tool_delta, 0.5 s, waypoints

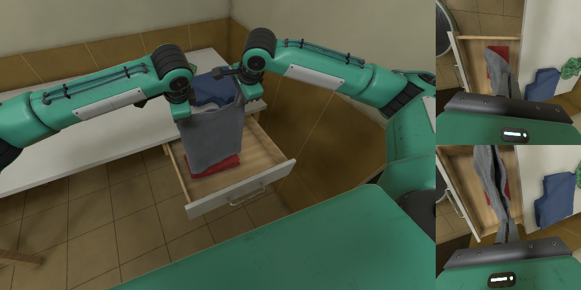R 69 407 506, -12 95 30, -37 -33 87, 4. L -112 408 432, -9 95 31, -27 -33 91, 4. Base. Head -20 52. Camera 1457, 0 79 62, 100 0 0

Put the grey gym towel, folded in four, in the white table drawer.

R500493521500500500501 L501493521500500500499 B500500500
